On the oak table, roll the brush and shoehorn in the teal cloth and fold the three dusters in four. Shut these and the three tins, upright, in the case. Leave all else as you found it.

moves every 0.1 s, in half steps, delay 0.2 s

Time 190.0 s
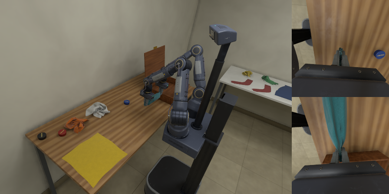C534 R554723603501600500417501556008e611611599 L520723553500600499418500557005e571613522

B500495500
B500495500
B500496500
B500496499
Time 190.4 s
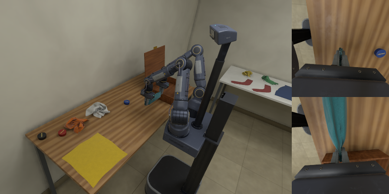C534 R555723605501600500417501556008e613611601 L522723556500600499418500557005e572613525

B500496500
B500496500
B500496500
B500497500
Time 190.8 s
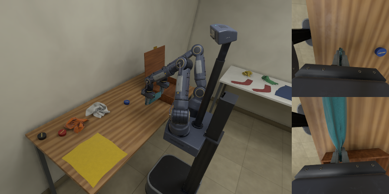C534 R556723606501600500417501556008e613611602 L522723557500600499418500557005e573613526

B500497500
hold
B499498500
B499498500
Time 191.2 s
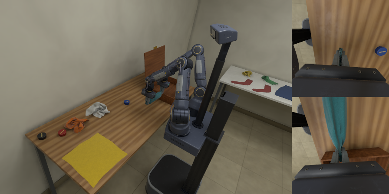C534 R557723607501600500417501556008e614611604 L523723558500600499418500557005e574613527

hold
B500499500
hold
hold
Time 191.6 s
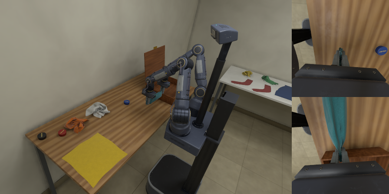C534 R558723608500600500417501556008e615611604 L524723559500600499418500557005e575613527

B500499500
hold
hold
hold
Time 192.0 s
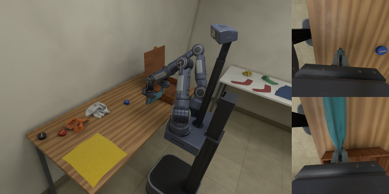C534 R558723608501600500417501556008e615611604 L524723559500600499418500557005e575613528

B500499500
hold
B500498500
hold
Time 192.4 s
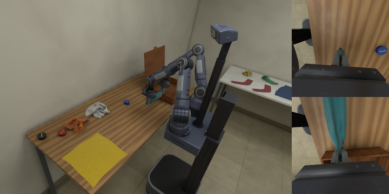C534 R558723608501600500417501556008e615611604 L524723559500600499418500557005e575613528

B500498500
B500497500
B500497500
B500497500
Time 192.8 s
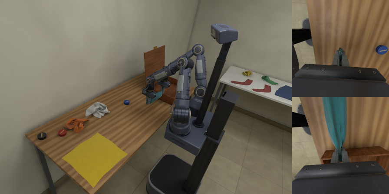C534 R558723609501600500417501556008e616611605 L525723560500600499418500557005e575613528

B500497500
B500496500
B500496499
B500496500
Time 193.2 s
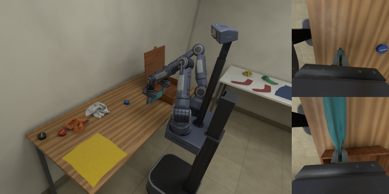C534 R559723610501600500417501556008e617611606 L525723561500600499418500557005e576613530

B500495500
B500495500
B500495500
B500495500
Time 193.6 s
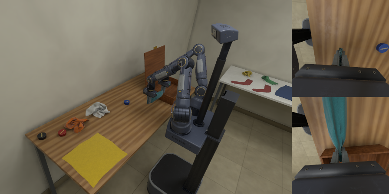C534 R560723612501600500417501556008e617611608 L526723562500600499418500557005e577613531

B500495500
B500495500
B499494500
B499494500
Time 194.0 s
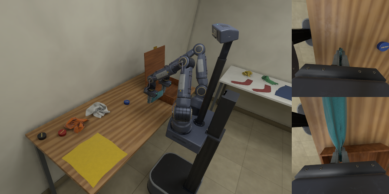C534 R561723614501600500417501556008e619611610 L528723564500600499418500557005e579613533

B500494499
B500495499
B500495500
B500495500
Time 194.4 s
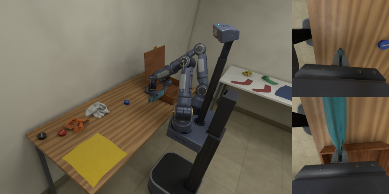C534 R563723615500600500418500557008e620611611 L529723566500600499418500557005e580613535

B500494500
B500494500
B500495500
B500495500
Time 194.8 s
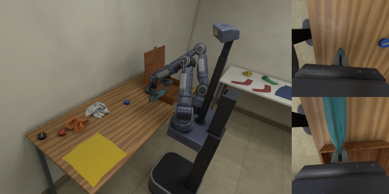C534 R565723618501600500417501557008e622611614 L531723568500600499418500557005e581613537

B500495500
B500495500
B499495500
B499495500
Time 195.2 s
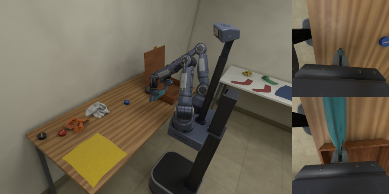C534 R566723619501600500418501557008e623611615 L532723570500600499418500557005e582613539

B500496500
B500497500
B500497500
B500496500
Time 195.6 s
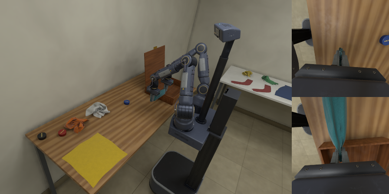C534 R567723621500600500418500557008e624611617 L533723571500600499418500557005e584613540

hold
B500498500
B500498500
B500497500
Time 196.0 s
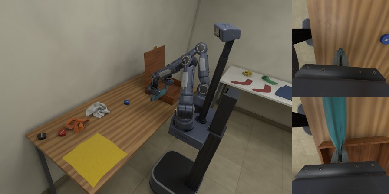C534 R568723622501600500418501557008e625611618 L534723573500600499418500557005e584613541

hold
hold
B500499500
hold
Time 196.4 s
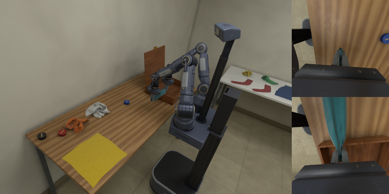C534 R568723622500600500418501557008e625611618 L534723573500600499418500557005e585613542

hold
hold
B500499500
hold
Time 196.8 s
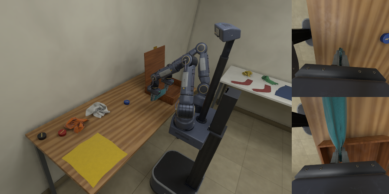C534 R568723623501600500418501557008e626611619 L534723573500600499418500557005e585613542

hold
B500499500
hold
B500498500
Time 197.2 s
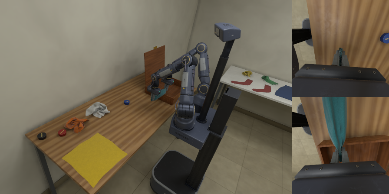C534 R568723623501600500418501557008e626611619 L535723574500600499418500557005e585613542

hold
B500497500
B500497500
B500497500
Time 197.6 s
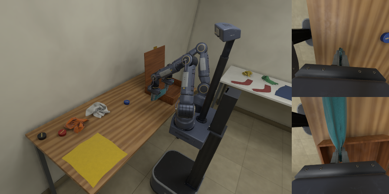C534 R569723624501600500418501557008e626611620 L535723574500600499418500557005e586613543

B500497499
B499496499
B499496500
B500496500
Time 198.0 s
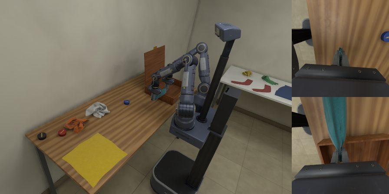C534 R570723625501600500418501557008e627611621 L536723575500600499418500557005e586613544

B500496500
B500495500
B500495500
B500495500
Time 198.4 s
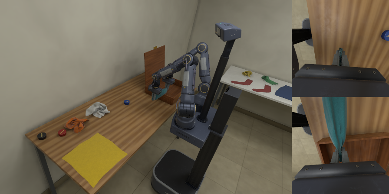C534 R571723626501600500418501557008e628611622 L537723577500600499418500557005e588613546

B500495500
B500494500
B500494500
B500495500
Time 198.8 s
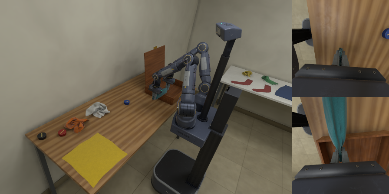C534 R572723628501600500418501557008e629611624 L538723579500600499418500557005e589613547

B500495500
B500494500
B499494500
B499495500
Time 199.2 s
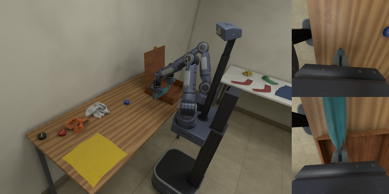C534 R573723630501600500418501557008e631611626 L539723581500600499418500557005e590613549

B500495500
B500495500
B500494500
B500494499
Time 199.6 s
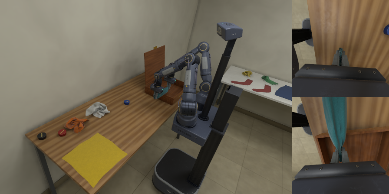C534 R575723632501600500418501557008e632611628 L541723583500600499418500557005e592613551

B500495499
B500496500
B500495500
B500495500
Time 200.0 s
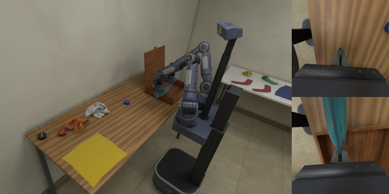C534 R576723634501600500418501557008e634611629 L542723585500600499418500557005e593613553

B500496500
B500496500
B500496500
B500497500
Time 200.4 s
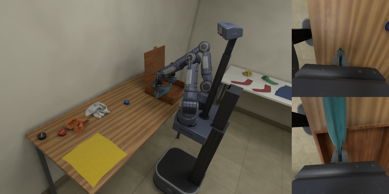C534 R577723635501600500418501557008e635611631 L544723586500600499418500557005e594613555

B499497500
B499497500
hold
B500498500
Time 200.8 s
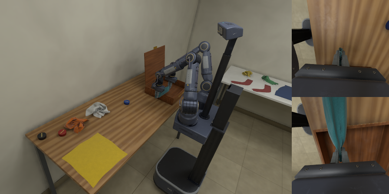C534 R578723636501600500418501557008e636611632 L544723587500600499418500557005e595613556

hold
B500498500
hold
hold
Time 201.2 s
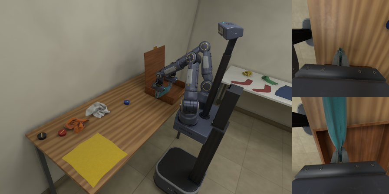C534 R579723637501600500418501557008e636611633 L545723588500600499418500557005e595613556

hold
B500499500
B500498500
hold
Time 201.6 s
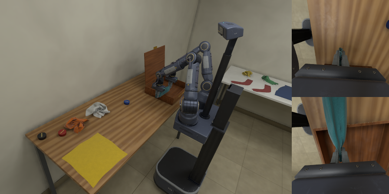C534 R579723637501600500418501557008e636611633 L545723588500600499418500557005e596613557

hold
B500499500
hold
B500498500
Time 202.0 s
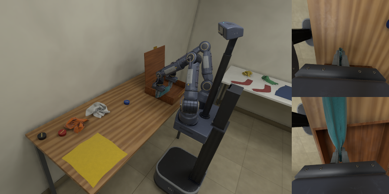C534 R579723637501600500418501557008e637611633 L545723588500600499418500557005e596613557

hold
B500498500
B500497500
B500497500
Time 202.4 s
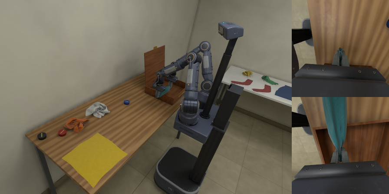C534 R580723638501600500418501557008e637611634 L546723589500600499418500557005e596613558

B500497500
B500497500
B500496500
B500496500
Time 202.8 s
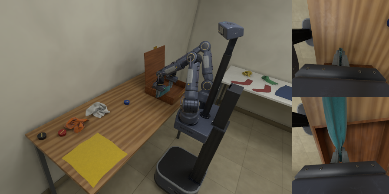C534 R580723639501600500418501557008e638611635 L546723590500600499418500557005e597613558

B500495500
B500495500
B500495500
B500496499
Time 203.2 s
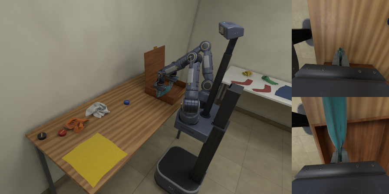C534 R581723641501600500418501557008e639611636 L547723591500600499418500557005e598613560

B500495499
B500495500
B499495500
B499495500
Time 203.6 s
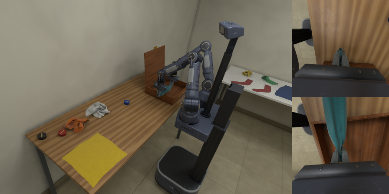C534 R583723643501600500418501557008e640611638 L549723594500600499418500557005e599613562

B500494500
B500494500
B500494500
B500495500
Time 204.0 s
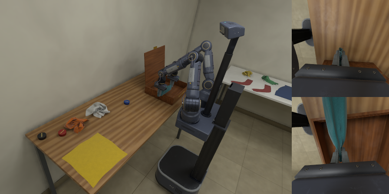C534 R584723644501600500418500557008e641611640 L550723595500600499418500557005e601613563

B500495500
B500494500
B500494500
B500495500
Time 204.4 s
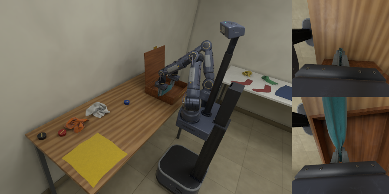C534 R586723646501600500418501557008e643611642 L552723597500600499418500557005e602613566

B500495500
B500495500
B499495500
B499496500
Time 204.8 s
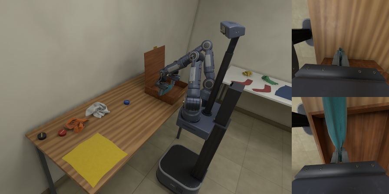C534 R587723648501600500418501557008e644611644 L553723599500600499418500557005e603613567

B500496500
B500496500
B500496500
B500496499
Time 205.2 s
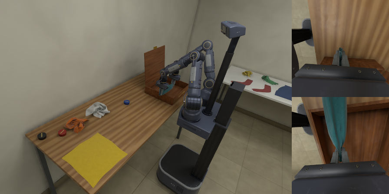C534 R588723650501600500418501557008e646611645 L554723601500600499418500557005e605613569

B500496499
B500497500
B500498500
B500498500
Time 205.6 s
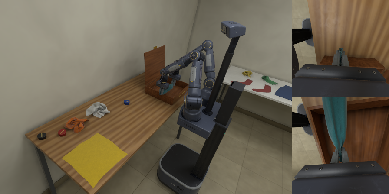C534 R589723651501600500418501557008e647611647 L555723602500600499418500557005e606613570

B500498500
B500498500
hold
hold
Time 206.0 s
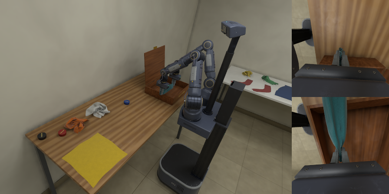C534 R590723652501600500418501557008e647611647 L556723603500600499418500557005e606613571

B500499500
hold
B500498500
B500497500
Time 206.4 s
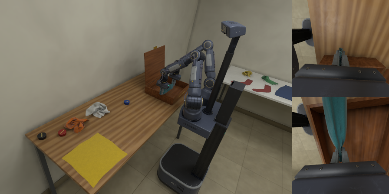C534 R590723652501600500418501557008e647611648 L556723603500600499418500557005e606613571

hold
hold
hold
B500499500
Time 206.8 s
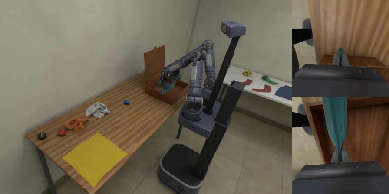C534 R590723653501600500418501557008e648611648 L556723604500600499418500557005e607613572

hold
B500498500
B500498500
B500497500
